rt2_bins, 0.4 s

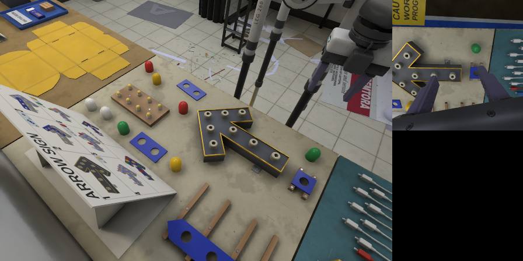R 501 215 234, -1 0 -100, -26 96 0, 66. Base. Camera 977 205 548, -48 -36 -80, -64 77 4

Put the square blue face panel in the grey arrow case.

0 146 142 98 128 128 186 110 128 128 128
